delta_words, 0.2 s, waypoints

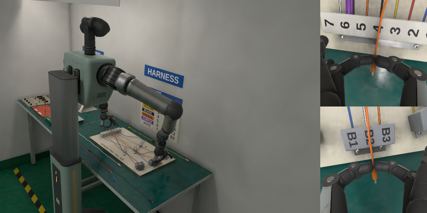R 75 926 1459, -1 97 25, 74 -16 65, 0, tips 0 -9 129, 23 92 138, 0 8 131, -23 93 137. L -355 925 1911, 22 98 -4, -70 13 -70, 0, tips 0 11 129, 23 -81 143, 0 -6 131, -23 -81 143. Base. Camera 977, 3 34 94, 100 -9 0

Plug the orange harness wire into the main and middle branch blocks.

R left 7 up 12 away 7 tipaway 4 tipright 3t500504498i500505496m500494497r500500500 L right 6 up 12 near 6 tipaway 1 tipright 2t500491495i500502501m500515490r500503502 B500500500
